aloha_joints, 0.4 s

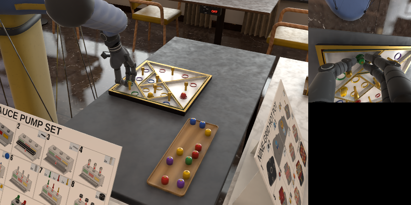R joints 67 61 -116 137 -39 -46 75, 421 -211 39, 24 22 -95, 35 89 29, 18, tips 0 -19 175, 15 21 178, -15 21 178. Torso joints 834. Base. Camera 589 -1496 737, -3 85 -53, 100 5 2
[1.175, 1.060, -2.019, 2.390, -0.686, -0.807, 1.305, 0.12, 0.000, -0.019, 0.175, 0.015, 0.021, 0.178, -0.015, 0.021, 0.178, 0.834, 0.000, 0.000, 0.000]

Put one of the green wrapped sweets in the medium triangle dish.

[1.186, 1.064, -2.015, 2.403, -0.707, -0.804, 1.325, 0.16, 0.000, -0.027, 0.178, 0.015, 0.021, 0.178, -0.015, 0.021, 0.177, 0.833, 0.000, 0.000, 0.000]
